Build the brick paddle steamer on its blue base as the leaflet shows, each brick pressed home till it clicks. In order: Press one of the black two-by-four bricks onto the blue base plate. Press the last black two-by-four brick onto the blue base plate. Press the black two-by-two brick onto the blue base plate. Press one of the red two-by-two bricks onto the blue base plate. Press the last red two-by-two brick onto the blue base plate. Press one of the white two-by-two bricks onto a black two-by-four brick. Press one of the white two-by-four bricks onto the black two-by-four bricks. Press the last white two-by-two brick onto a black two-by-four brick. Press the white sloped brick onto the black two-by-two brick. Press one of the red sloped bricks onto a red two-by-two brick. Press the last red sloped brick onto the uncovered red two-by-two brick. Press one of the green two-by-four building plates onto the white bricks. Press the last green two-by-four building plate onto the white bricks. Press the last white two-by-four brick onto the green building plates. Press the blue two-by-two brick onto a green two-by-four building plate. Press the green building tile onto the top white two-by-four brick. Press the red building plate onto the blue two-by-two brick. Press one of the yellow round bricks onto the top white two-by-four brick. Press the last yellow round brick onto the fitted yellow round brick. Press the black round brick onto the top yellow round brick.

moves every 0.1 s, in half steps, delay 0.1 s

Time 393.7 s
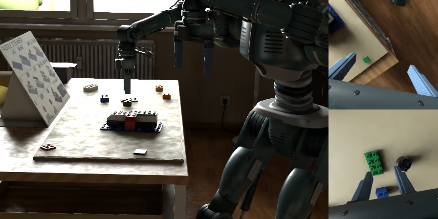C514 R470616761501600500516500401045e525543807 L523568620499600500561501421110e586531582

R496502516502498501500
hold
hold
R498520499
R497538501500498500500
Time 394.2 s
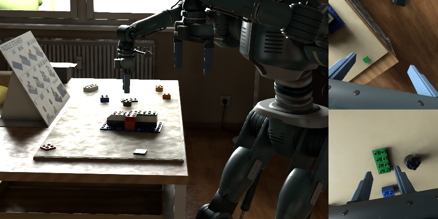C514 R470617764500600500517500401045e527543808 L523568620499600500561501421110e586531582

R499546502
R500540500
R501526498
hold
hold
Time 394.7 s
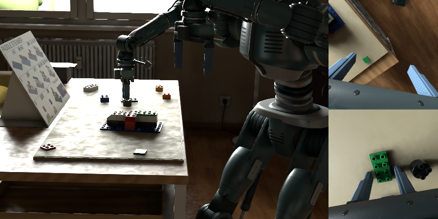C514 R469626764500600500518500402045e524543807 L523568620499600500561501421110e586531582

hold
R500500500500500500460
R500500500500500500460
R500500500500500500460
R500500500500500500464
hold
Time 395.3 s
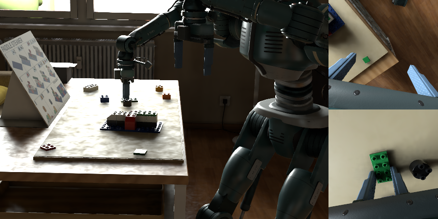C514 R469626764500600500518500402031e524543807 L523568620499600500561501421110e586531582

hold
R500490500
R500472500
R500460500
R500458500
R500470500
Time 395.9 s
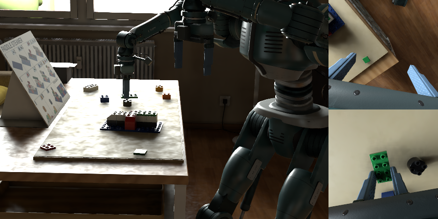C514 R469621764500600500518500402030e526542807 L523568620499600500561501421110e586531582

R500484500
hold
hold
hold
R500500482
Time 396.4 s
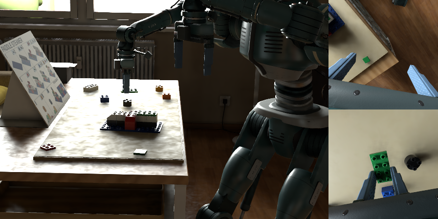C514 R469617764500600500518500402030e527542808 L523568620499600500561501421110e586531582

R502496458500502500500
R502492431500506500500
R502490411500508500500
R504490398500510500500
R504488394500510500500
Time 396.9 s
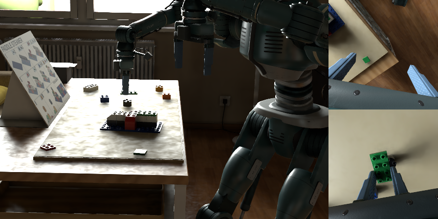C514 R470616748500600500513500401030e519543804 L523568620499600500561501421110e586531582

R505488392498510499500
R505488392498510499500
R503488391500510500500
R503488391500510500500e431508425
R504488394498510499500
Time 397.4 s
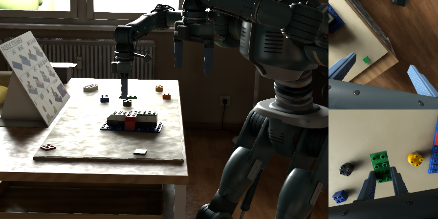C514 R471612719500600501504501400030e501548790 L523568620499600500561501421110e586531582

R504486394500510500500
R504490394501510498500
R505490392498510499500
R505490396498510499500
R504494405500508500500
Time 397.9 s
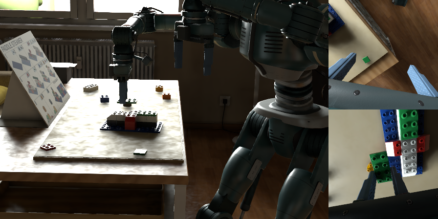C514 R472610691502600501494501400030e487550767 L523568620499600500561501421110e586531582

R502504431
R501514460499502502500
R500512482
hold
hold
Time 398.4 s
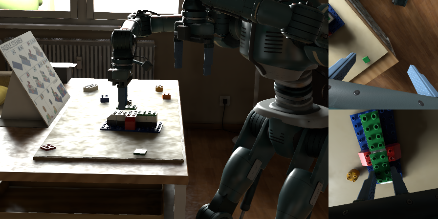C514 R473611678501600501491501400030e482551752 L523568620499600500561501421110e586531582

hold
R501508503
R500514504499502502500
R501518503
R500516500
R500510500
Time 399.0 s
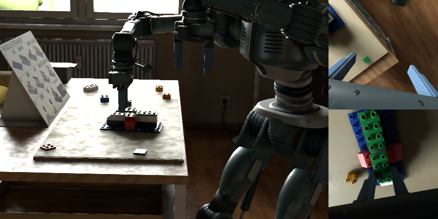C514 R473614678500600500490500400030e483553752 L523568620499600500561501421110e586531582

R500504500
R500504500
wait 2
R502502501
R504502500500498500500
hold
R501502498
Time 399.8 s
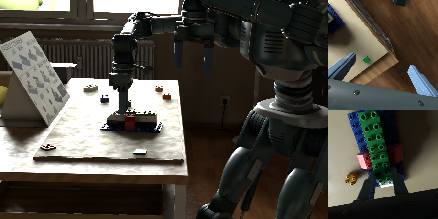C514 R473614678500600500491500400030e483553752 L523568620499600500561501421110e586531582

R501504498
R500506500
R500514500
R500522500499500502500
R500528500500500500500
R500532500
R498526499499498502500
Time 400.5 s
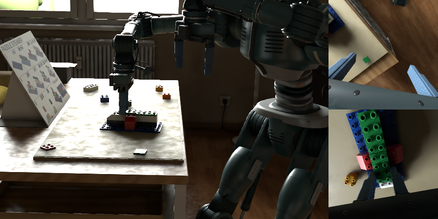C514 R473615678500600500490500400030e483553752 L524568620499600500561501421110e586531582

R498526499497498505500
R497526501502500505500
R497526501508500502500
R497526501504500500500
R499524502499498497500
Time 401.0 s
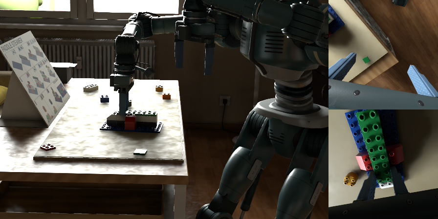C514 R473615678498600501490501400030e483553752 L524568620499600500561501421110e586531582

R500514500497498496500
R500502500498498495500
R500500500
hold
hold
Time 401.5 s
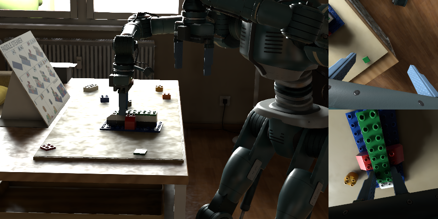C514 R473615678500600501491501400030e483553752 L523568620499600500561501421110e586531582

R500500500498500499514
hold
hold
hold
R500490500
